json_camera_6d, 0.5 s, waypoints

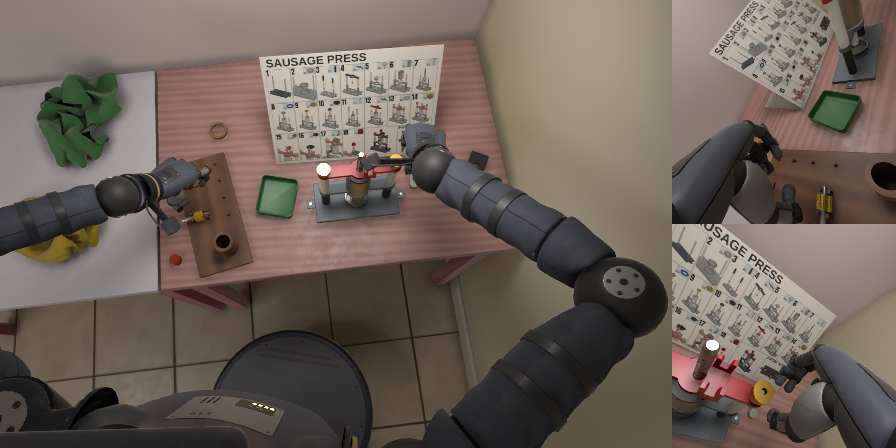R 149 -134 957, 0 27 96, 6 -96 27, 28, tips 15 25 124, 23 69 125, 6 67 125, -10 40 66, -22 39 60. L -310 -67 1033, 0 27 96, -60 77 -21, 21, tips 17 -22 107, 17 -71 108, 7 -44 74, -10 -40 66, -22 -39 59. Base. Camera 1869, 0 -27 -96
{"right": {"position": [0.149, -0.134, 0.957], "rotation": [-0.998, -0.061, 0.020, 0.064, -0.961, 0.268], "gripper": 0.028, "thumb": [0.015, 0.025, 0.124], "index": [0.023, 0.069, 0.125], "middle": [0.006, 0.067, 0.125], "ring": [-0.010, 0.040, 0.066], "little": [-0.022, 0.039, 0.060]}, "left": {"position": [-0.310, -0.067, 1.033], "rotation": [0.797, 0.582, -0.163, -0.604, 0.768, -0.212], "gripper": 0.021, "thumb": [0.017, -0.022, 0.107], "index": [0.017, -0.071, 0.108], "middle": [0.007, -0.044, 0.074], "ring": [-0.010, -0.040, 0.066], "little": [-0.022, -0.039, 0.059]}, "base": [0.000, 0.000, 0.000]}

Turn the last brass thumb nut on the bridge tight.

{"right": {"position": [0.097, -0.132, 0.957], "rotation": [-0.998, -0.058, 0.019, 0.061, -0.960, 0.272], "gripper": 0.028, "thumb": [0.018, 0.027, 0.124], "index": [0.023, 0.069, 0.125], "middle": [0.006, 0.069, 0.125], "ring": [-0.010, 0.040, 0.065], "little": [-0.021, 0.039, 0.060]}, "left": {"position": [-0.314, -0.069, 1.033], "rotation": [0.800, 0.577, -0.161, -0.599, 0.772, -0.210], "gripper": 0.020, "thumb": [0.017, -0.022, 0.107], "index": [0.017, -0.071, 0.108], "middle": [0.007, -0.044, 0.074], "ring": [-0.010, -0.040, 0.066], "little": [-0.021, -0.040, 0.058]}, "base": [0.000, 0.000, 0.000]}
